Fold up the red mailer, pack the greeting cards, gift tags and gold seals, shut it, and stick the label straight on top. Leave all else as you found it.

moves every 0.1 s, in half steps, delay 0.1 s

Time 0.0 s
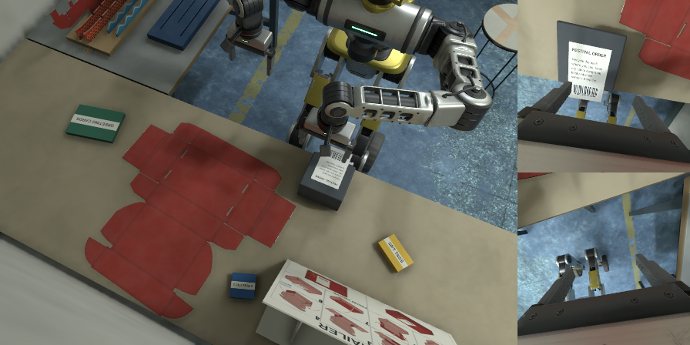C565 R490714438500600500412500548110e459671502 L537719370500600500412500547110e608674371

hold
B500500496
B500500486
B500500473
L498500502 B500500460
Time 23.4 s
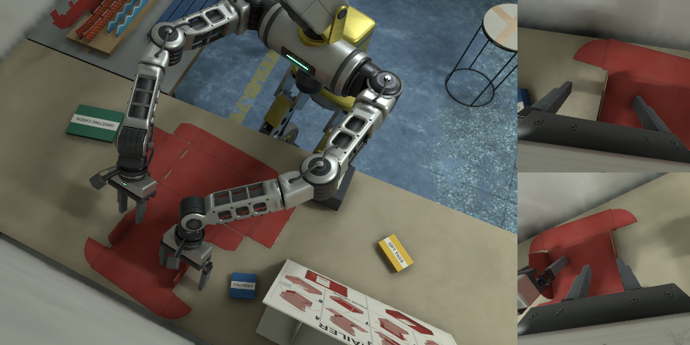C565 R413728333479587455417508555046e437681429 L445743297476587457416503554110e529692339

R484506611532498479500 L543496579528500481500
R485510605530498479500 L544500583530500481500
R491524576521498483500 L544498583530500481500
R495542540512498492500 L542500581528500483500
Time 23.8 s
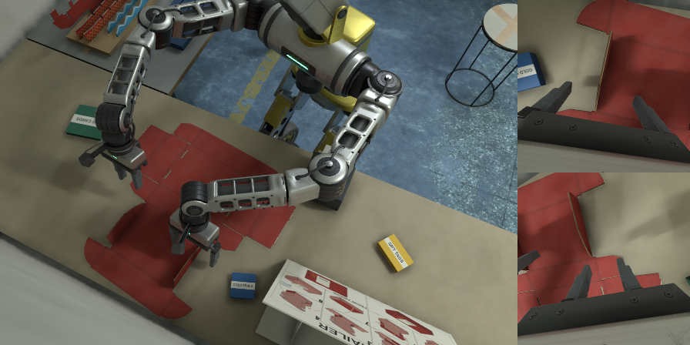C565 R410729359495597477417509555046e428679442 L455742315488597477416503554110e533689336

R497552516507500497500 L533512563523500486500
R499550506 L525522543516498489500
R500548502 L512526523
R498546502 L504526509
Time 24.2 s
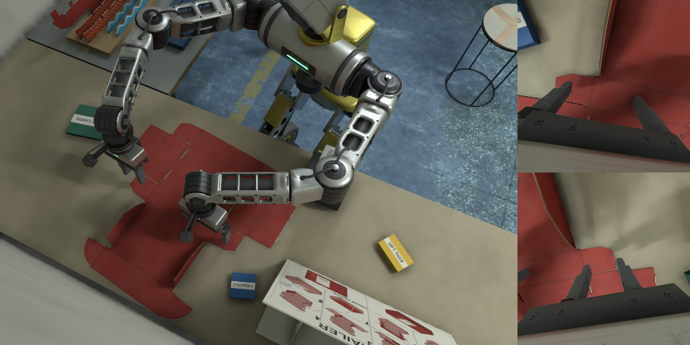C565 R409740362498598481417509555046e427684443 L461744327498600491416503554110e535691335

R498528500 L502522502
R500510500 L502522500
R500502498 L502522500
L502522500
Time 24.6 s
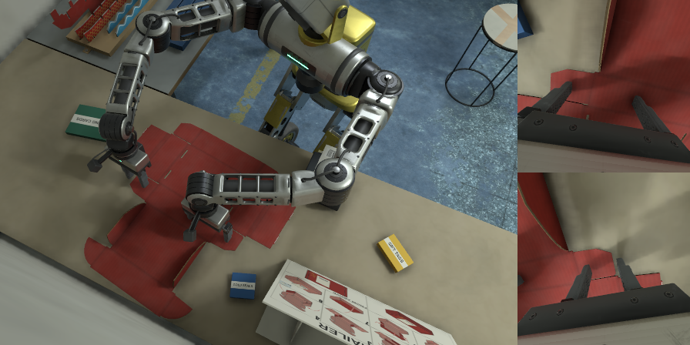C565 R409745362498598481417508555046e426686443 L461746328496600492416501554109e535692335

hold
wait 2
R497508495500498500500
R496512491
R500510490500498500500
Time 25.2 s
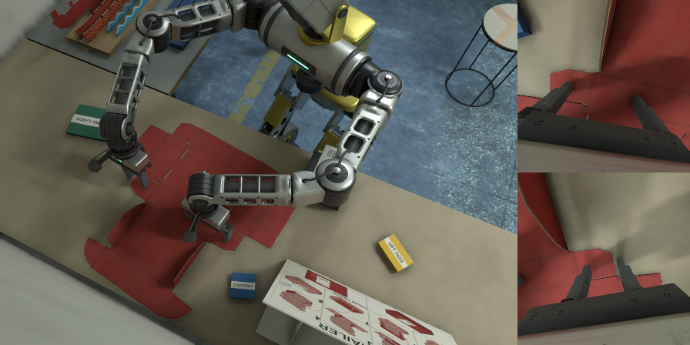C565 R409746362498598481416508554046e427687442 L461746328495600492416500554109e536692335

R506504491
R508504491
R509502494
R507496493
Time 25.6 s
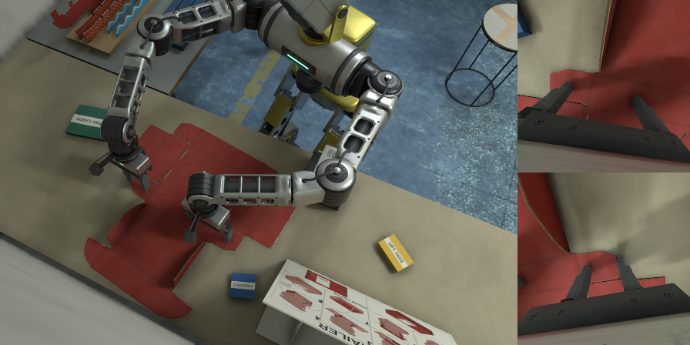C565 R410746360497598481416508554047e427687441 L461746328495600492416500554109e536692335

R507488493
R507480493e504484499
R510476492
R514474490
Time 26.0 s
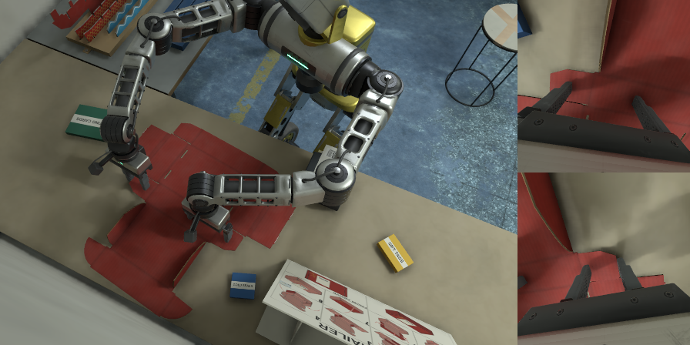C565 R410743360497598481416507554048e428684440 L461746328495600492416500554109e536692335

R516472489
R519472485
R519478487
R503498496
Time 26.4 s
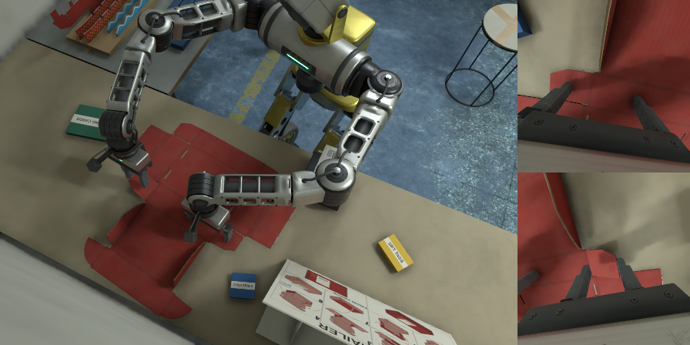C565 R412737359496598482416507554048e429682439 L461746328495600492416500554109e536692335

R484522509
R477544512
R482550509
R493538503
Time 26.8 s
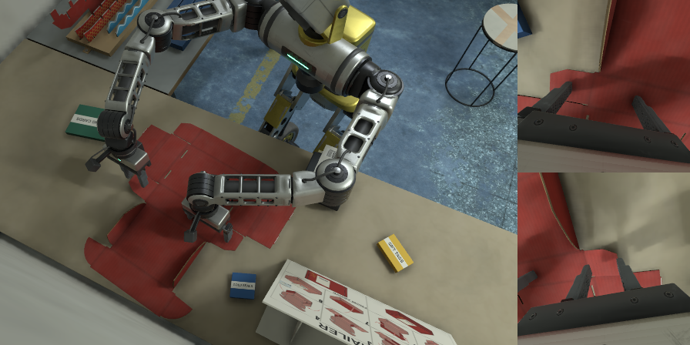C565 R410740360497598481416508553046e428684440 L461746328495600492416500554109e536692335

R503514496
R512486492
R519466487
R526460482
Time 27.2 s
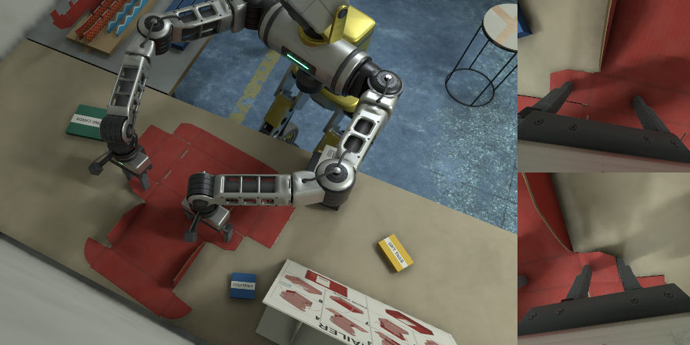C565 R411742360497598481416508554047e428684440 L461746328495600492416500554109e536692335

R531466477
R535474474
R539480474
R539486473
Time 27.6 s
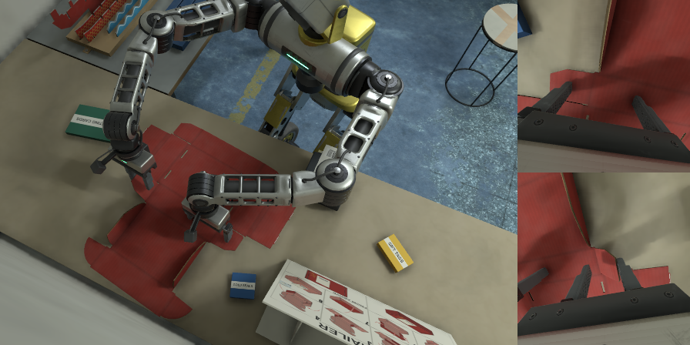C565 R418734355497598481416508554046e431681436 L461746328495600492416500554109e536692335

R542492471
R542502471
R539510473
R536522472e518500477
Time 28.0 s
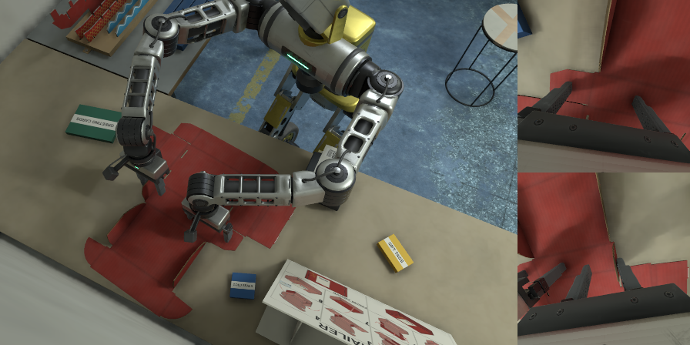C565 R427733350497598481416508554046e435680431 L461746328495600492416500554109e536692335

R533530475e514508478
R526534480e511512486
R519536485
R512532490
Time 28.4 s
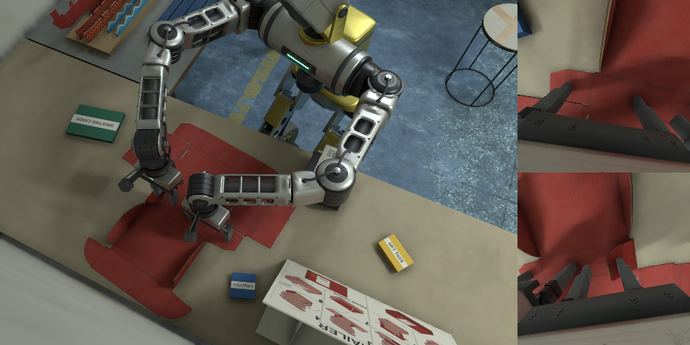C565 R434739345498598481416508554046e438682427 L461746328495600492416500554109e536692335

R507528493
R503518496
hold
hold
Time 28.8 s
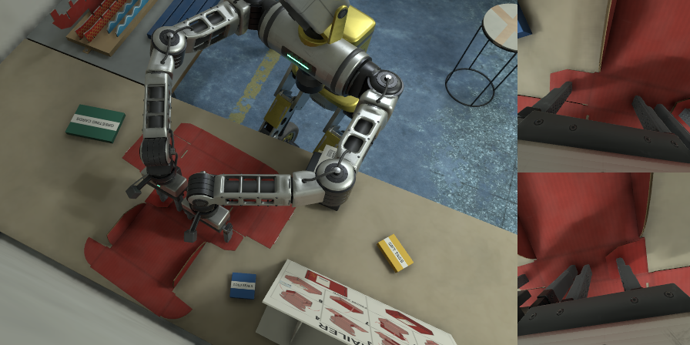C565 R435743344497598481416508554046e438684426 L461746328495600492416500554109e536692335

R498470500
R498436500500500498503
R496420499
R491428504504500501540 L502518500
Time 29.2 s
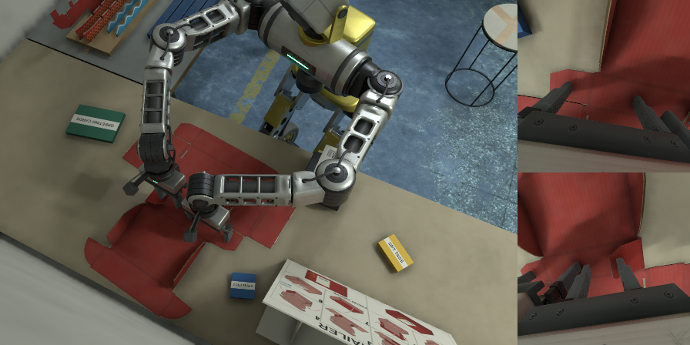C565 R435734344498598481416509554049e439679427 L461746328495600492416500554109e536692335

R464452520513500504540 L502498500
R439482534521500508532 L505478497499502496500
R448512531517500507500 L526472480497500504500
R472532519509500504500 L553480463498498512471e576486463
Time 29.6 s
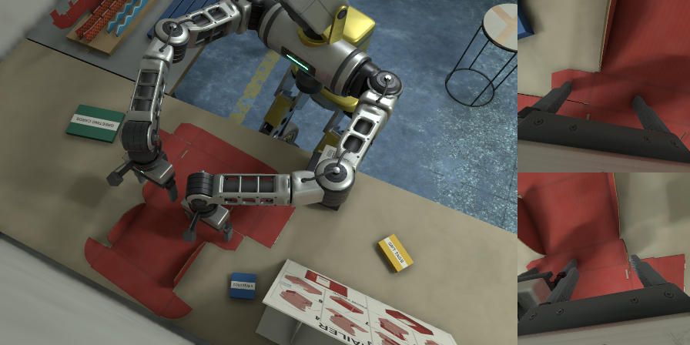C565 R426726349494599491416500554110e441677425 L462743327496600492416501555110e538690333

R489544506 L565490455499498516500e593492460
R496546501502500500500 L560496458499500516460
R498544500 L542510471498500512466
R500544500 L521522485499500506500
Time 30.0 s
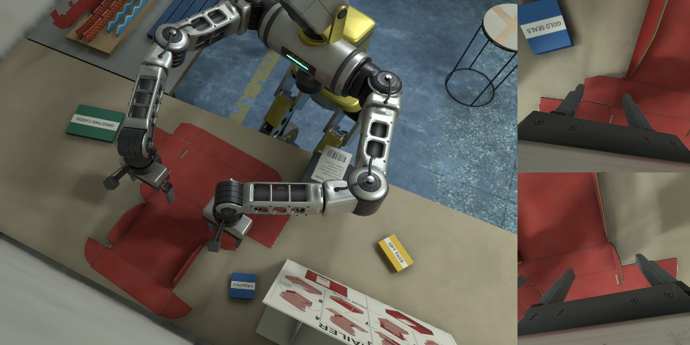C565 R424735351493600494416498554110e440682425 L475741318485598490416492554053e557690327

R500544500 L507520495
R500544500
R500536500
R500528500
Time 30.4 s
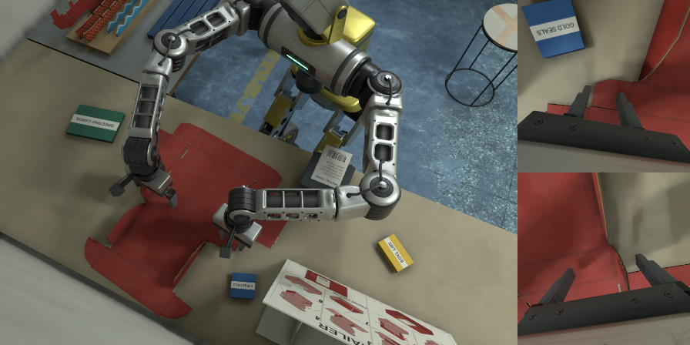C565 R424744351493600494416498554110e439686425 L477745317483598490416491554046e558691326

R500520500
R500522500
R500524500
hold
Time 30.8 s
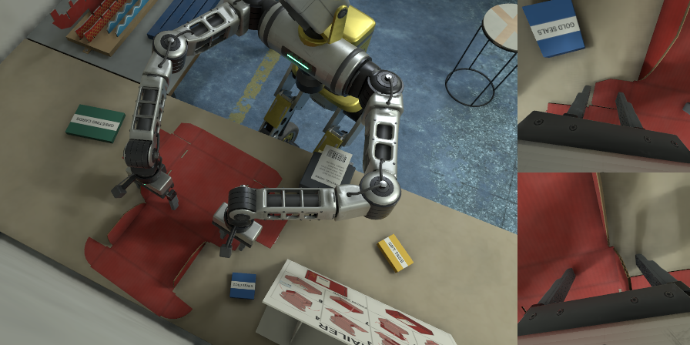C565 R424746351495600493416500554109e438687426 L477744317483598490416491554046e558691326

hold
hold
hold
L498508500
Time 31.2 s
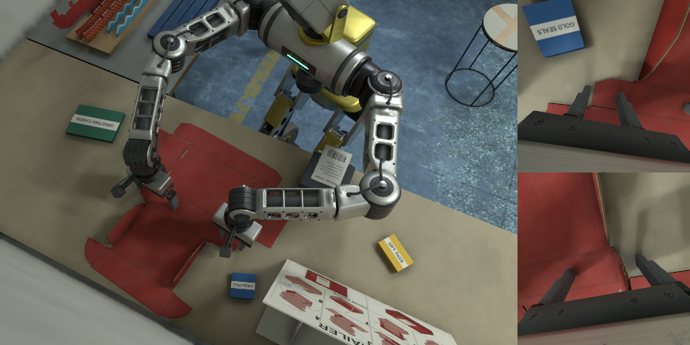C565 R424746351496600492416501554109e438687426 L477744317483598490416491554046e558691326

L496514501
L493514503
L489506504
L489504504
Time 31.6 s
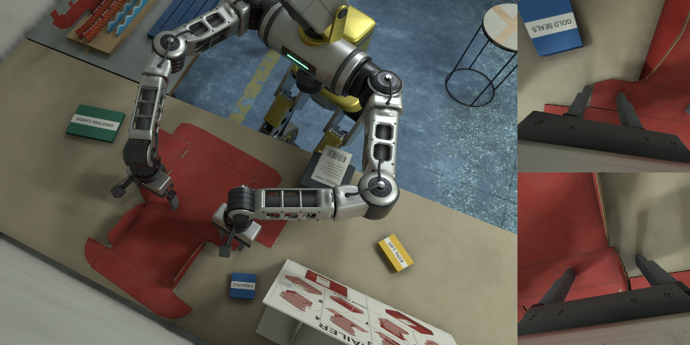C565 R424746351496600492416501554109e438687426 L476746318484598490416492554047e557692326

L489502504
L491496503
L491488503
L491480504
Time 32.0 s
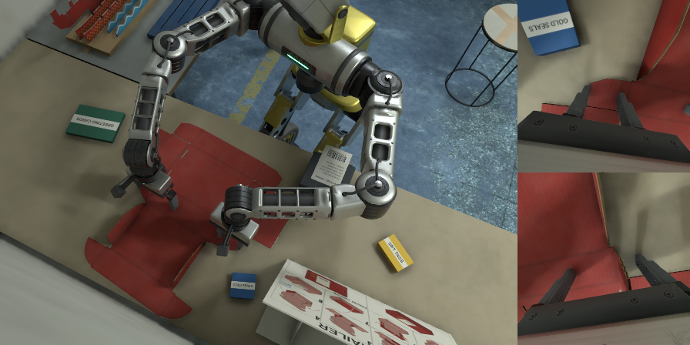C565 R424746351496600492416501554109e438687426 L475745318485598490416492554048e556691327

L489474504
L486472508
L482470509
L480472511
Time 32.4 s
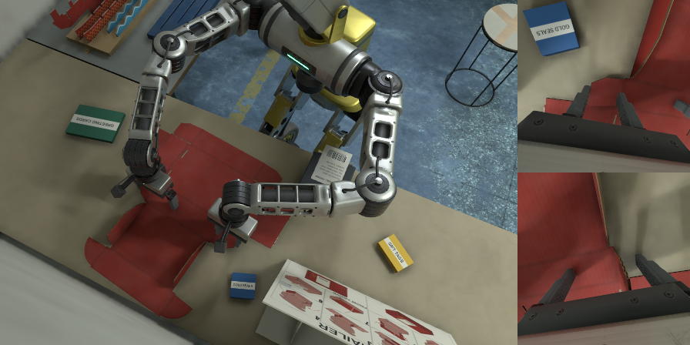C565 R424746351496600492416501554109e438687426 L474739319485598490416493554048e554688327

L480476511
L496496501
L512520488
L519544483
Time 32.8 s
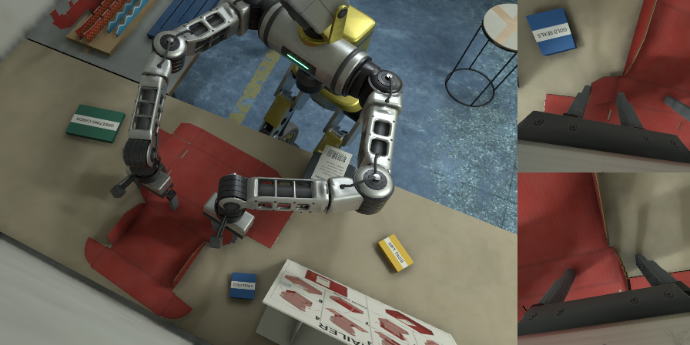C565 R424746351496600492416501554109e438687426 L474737319484598490416492554047e554688327

L517550487
L505538495
L494514501
L486486508
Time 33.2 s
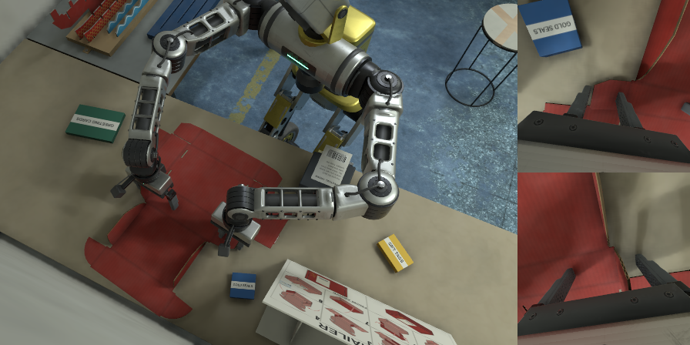C565 R424746351496600492416501554109e438687426 L475745318483598490416491554046e556691326

L482466511
L473460515
L466464520
L461472524
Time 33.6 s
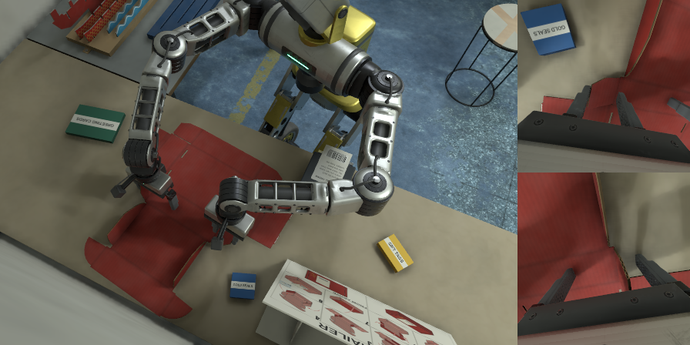C565 R424746351496600492416501554109e438687426 L471736321484598490416492554047e551688328

L461478526
L457486527
L457494527
L457502527
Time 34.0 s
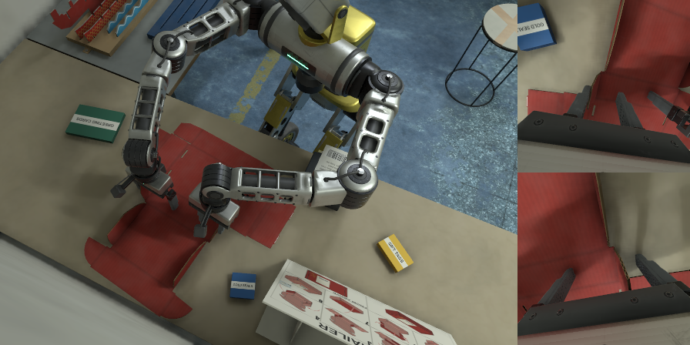C565 R424746351496600492416501554109e438687426 L462733327484598490416492554047e543686332

L459510525
L461520524
L464530522
L471534517
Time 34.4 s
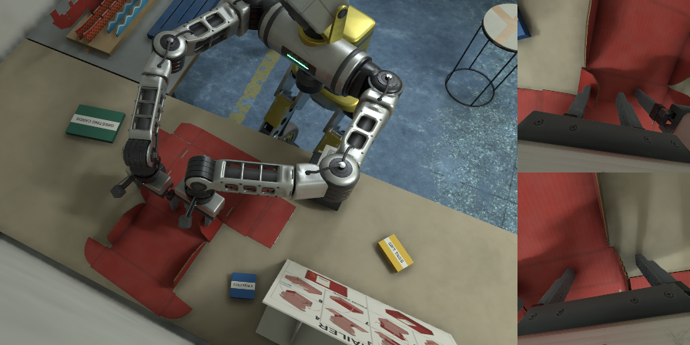C565 R424746351496600492416501554109e438687426 L455735332484598490416492554047e536687335

L477536512
L484534507
L491528504
L496518501
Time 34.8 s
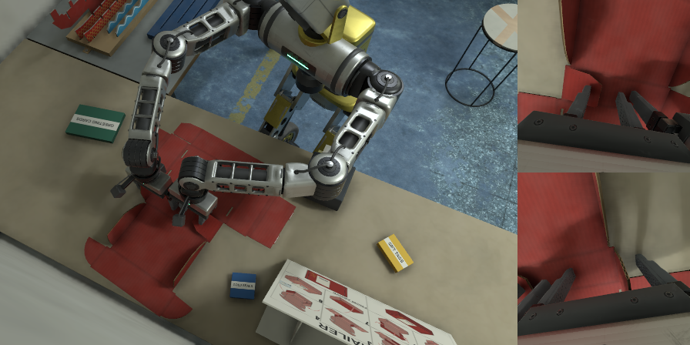C565 R424746351496600492416501554109e438687426 L450742334484598490416492554047e531690337

hold
hold
L498464498
L500426498
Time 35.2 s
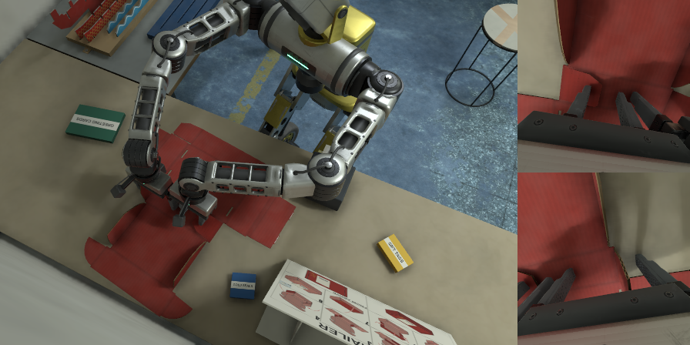C565 R424746350496600492416501554109e438687426 L450741335484598490416491554047e531690338

L508412503
R500518500 L523422508
R500498500 L555452520e553466475
R503478505 L585482534
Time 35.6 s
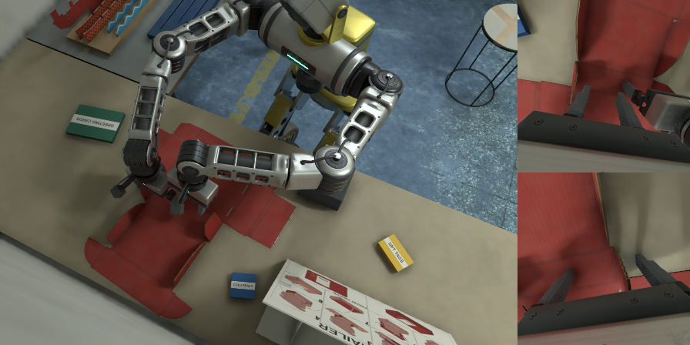C565 R424746351496600492416501554109e438687426 L454725336483598490416491554046e533683338

R519474530 L597496540
R538484560 L594500541
R547496578e458460576 L594502543
R554496583 L598502544
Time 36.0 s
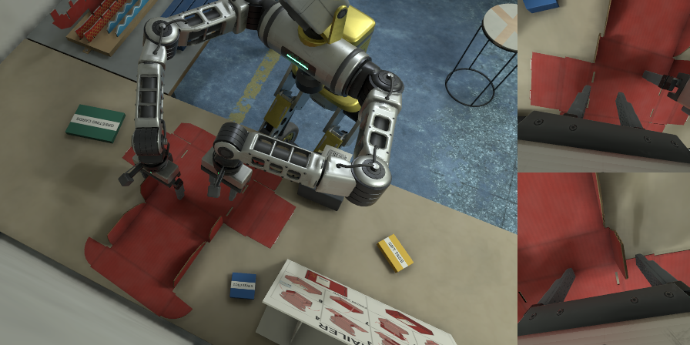C565 R431743361493600494416498554110e431679436 L477724346483598490416491554046e554680329

R558496586 L602502543
R558496586 L604502543
R556496585 L591512539e568500492
R556496585 L570526531
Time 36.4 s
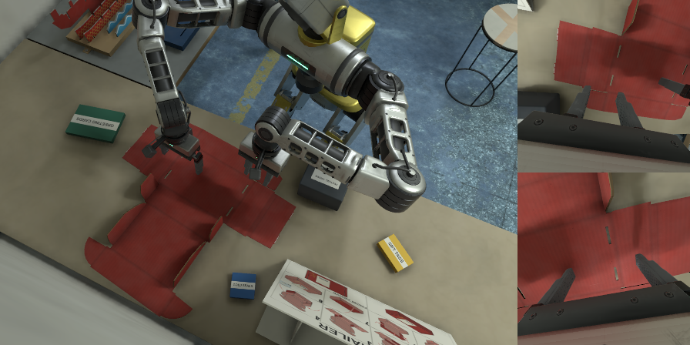C565 R443742380493600493416497554110e426674451 L498725356483598490416491554046e570680326

R546506571 L543540520
R534520551e493498529 L517548509
R519520530e498498514 L504552503
L500552500
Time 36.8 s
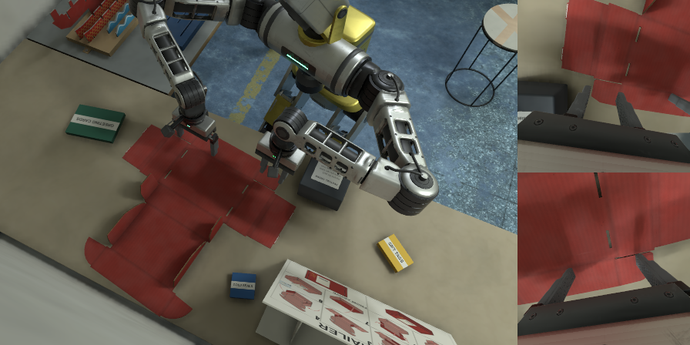C565 R450744392493600494416498554110e424673459 L503734359484598490416491554046e574684326

R502508502 L500550500
R500518500 L500550500
R500522500 L500534500
R500522500 L500514500
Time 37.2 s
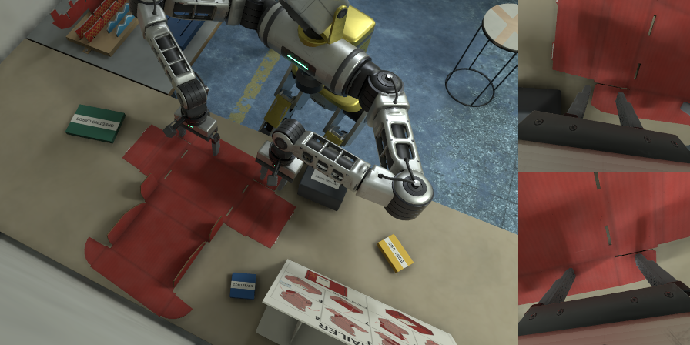C565 R451746392494600493416498554109e424673459 L504744359484598490416492554046e573688325

R500522500
hold
R500522502
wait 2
L498508500
L498514500
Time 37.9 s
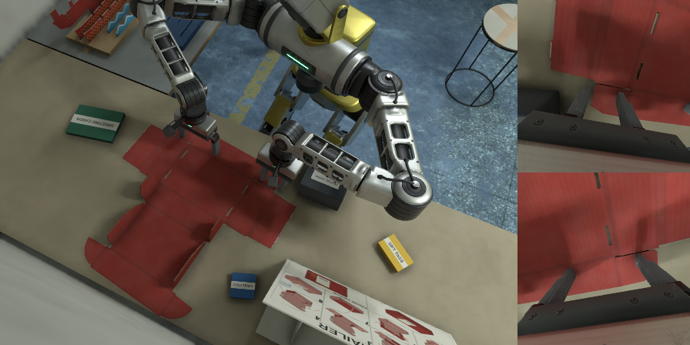C565 R451746392495600492416500554108e423674459 L504745359483598490416491554046e573689325

L494510501
L491504504
L489502506
L489500506
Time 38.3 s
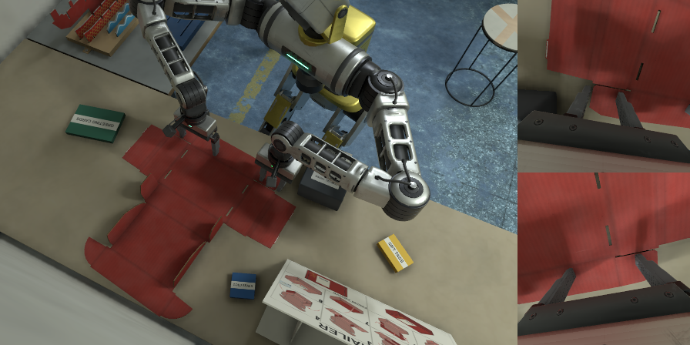C565 R451746392495600492416500554108e423674459 L503746359484598490416492554047e571690325

L491494503
R500522500 L493486503502500502500
L493480503
L491476504
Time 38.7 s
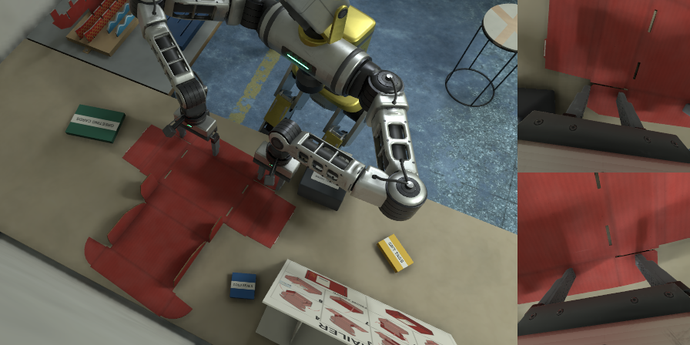C565 R451746392495600493416500554108e423674459 L502745360484598490416492554048e570689325

L487472506
L484470509
L482470511
L482476509e487482504
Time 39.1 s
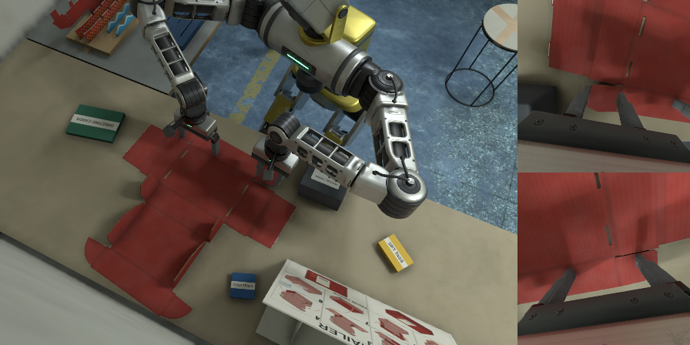C565 R451746392495600493416500554108e423674459 L500738361484598490416492554048e568685326

L498496500e506492501
L514520488
L521542483
L517548487
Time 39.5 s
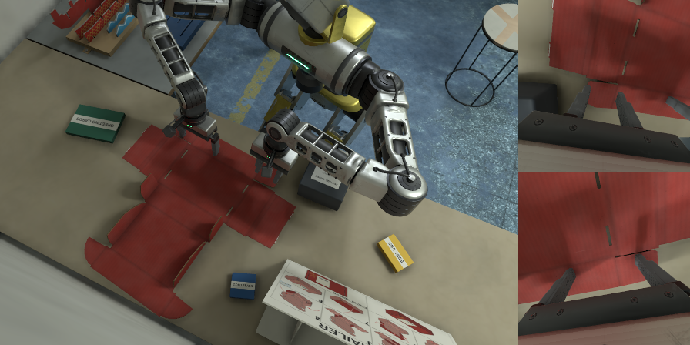C565 R451746392495600493416500554108e423674459 L501739360484598490416491554046e571687325

L505536495
L493514503
L484486507
L480464511
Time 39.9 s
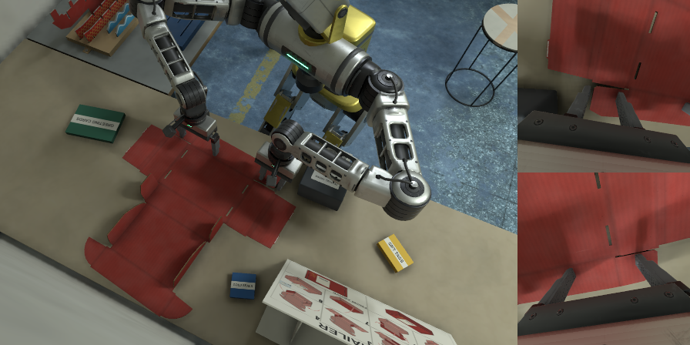C565 R451746392495600493416500554108e423674459 L503745359483598490416491554046e572689325

L475458516
L468464519
L464472522
L459476523
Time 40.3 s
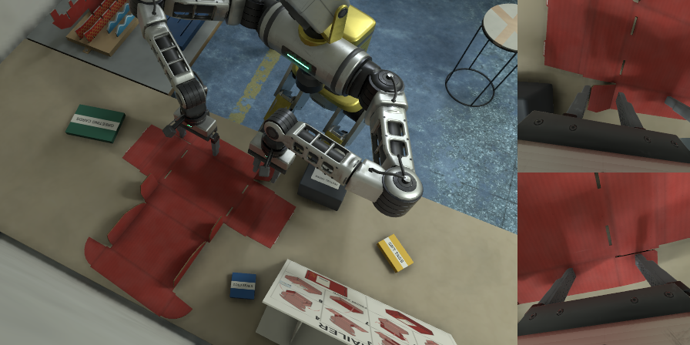C565 R451746392495600493416500554108e423674459 L497736363484598490416492554047e563684326

L457484527
L457492527
L457502527e452488516
L457510525
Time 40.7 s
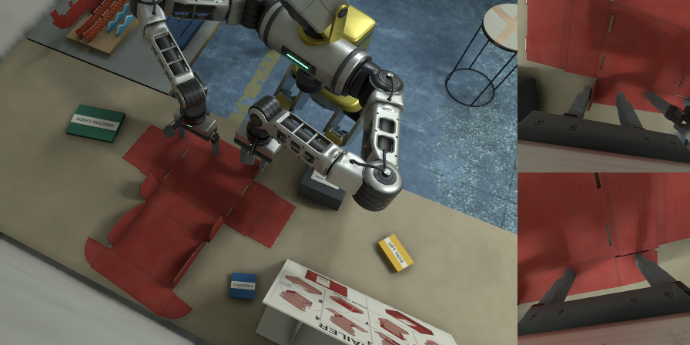C565 R451746392495600493416500554108e423674459 L488733369484598490416491554047e552681329

L461520524
L464528522
L471534517
L479534513
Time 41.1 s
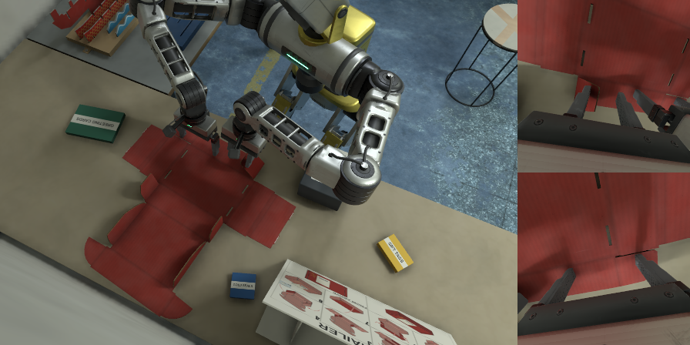C565 R451746392495600493416500554108e423674459 L480736373484598490416491554047e544682332

L486532508
L491528504
L496516501
hold
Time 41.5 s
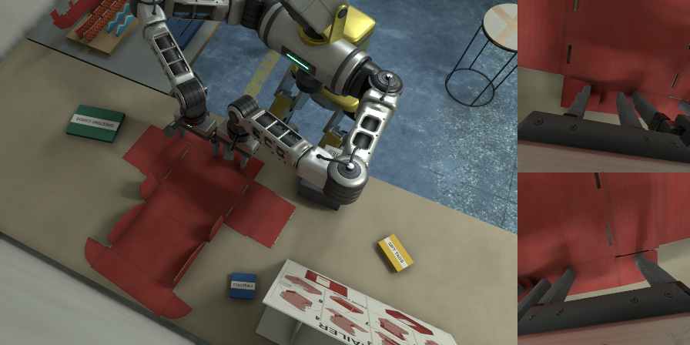C565 R451746392495600493416500554108e423674459 L477743376483598490416491554047e540686333

hold
L498468498
L498434498500500500503
L501422496
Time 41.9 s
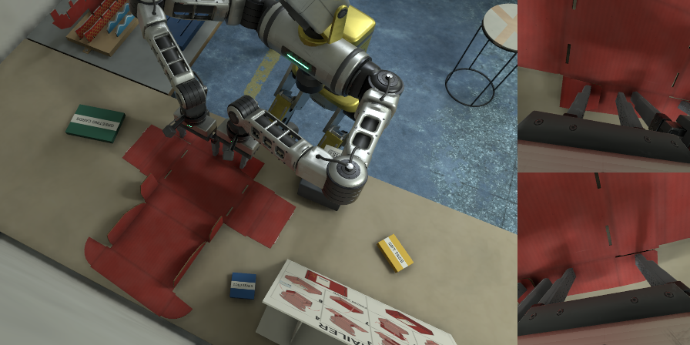C565 R451746392495600493416500554108e423674459 L477738376483598490416491554047e541682333

R500518500 L508428491501500496540
R500498500 L533452473502500486540
R495478503 L556482457502500478532
R472472517494500501500 L549512464502500480500
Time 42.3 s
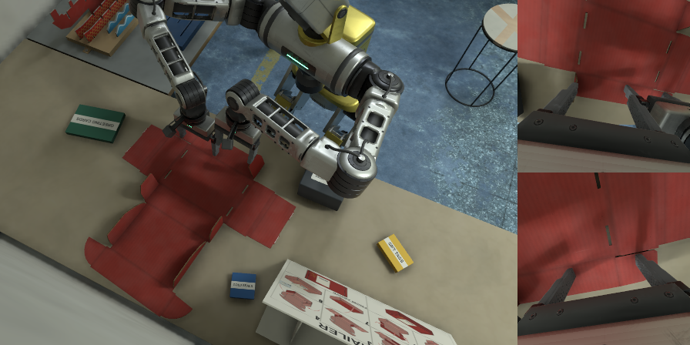C565 R451745392495600494416499554110e424673459 L482726372490599491416496554103e546678332

R447482535486500498471 L528532483500502488500
R435492545485500495500 L509544496
R440496542485500495460e494520592 L503546496
R458510529490500498466 L500544498
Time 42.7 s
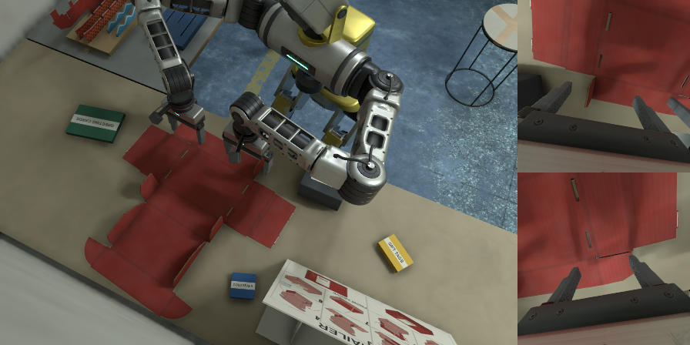C565 R440741400497599484416506554067e421677479 L487733368497600492416502554110e548682330

R477522514496500499500 L500544500
R493520505 L500546500e498516498
L500544500
L500534502
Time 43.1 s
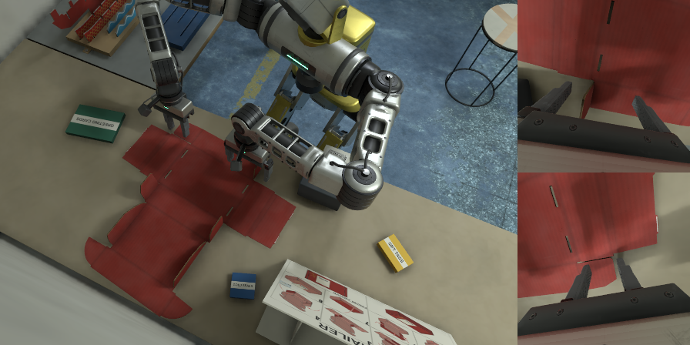C565 R435745402498598481416509553046e420679482 L488742368497600492416502554110e547686330

L500528502
L500522500
L502520498
L502520498
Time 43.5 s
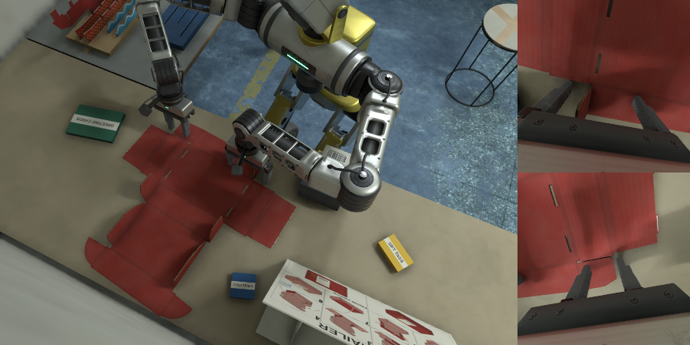C565 R435744403498598481416509553046e420679482 L487746368496600492416501554109e547687330

L502520498
hold
hold
hold
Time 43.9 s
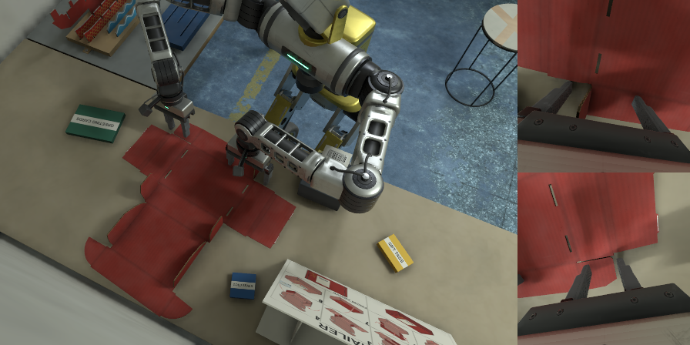C565 R435745403498598481416509553046e420679482 L487746368494600493416499554109e549688329

R500508498498502500500
R503514496
R505512495
R507506493
